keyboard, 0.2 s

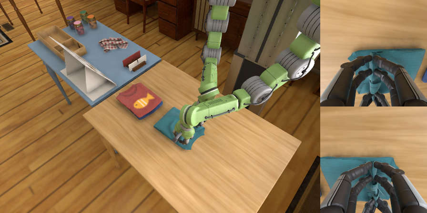R 159 926 635, -13 99 2, 73 11 -67, 0, tips 18 -9 147, 18 7 147, -18 7 147, -18 -9 147. L 77 925 541, -9 98 17, -74 -18 65, 0, tips 18 6 147, 18 -10 147, -18 -9 147, -18 8 147. Base. Camera 972, -3 78 63, 100 4 0

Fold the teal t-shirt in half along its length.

R> d1 f6 s1 x1 L> d1 f6 s2
